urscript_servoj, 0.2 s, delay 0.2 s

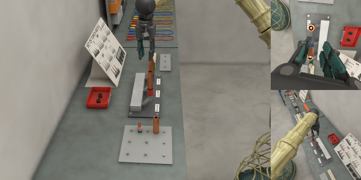R joints 144 37 42 97 -50 -79 -31, 738 -244 291, 0 -1 -100, 93 -37 1, 33. Torso joints 532. Base. Camera 825 870 879, -2 -82 -58, -100 6 -5
servoj([2.5154, 0.6379, 0.7258, 1.6946, -0.8804, -1.3742, -0.5325])
rq_move(180)
set_torso([0.532])
set_base([0.000, 0.000, 0.0000])

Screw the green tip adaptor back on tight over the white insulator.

servoj([2.4122, 0.4775, 0.8061, 1.6234, -0.8429, -1.3154, -0.5200])
